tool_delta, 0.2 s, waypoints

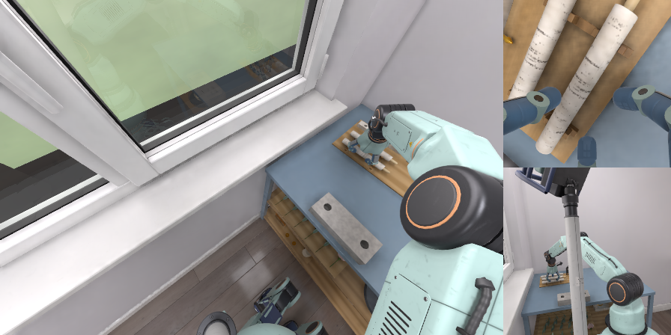R 438 592 410, 27 94 22, -72 35 -60, 51, tips 0 -34 147, 29 17 146, -29 17 147. Base. Head 54 60. Camera 656, 0 87 50, 100 0 0

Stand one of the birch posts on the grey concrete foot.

R501498514500500499501i500500500m500501500 B500500500
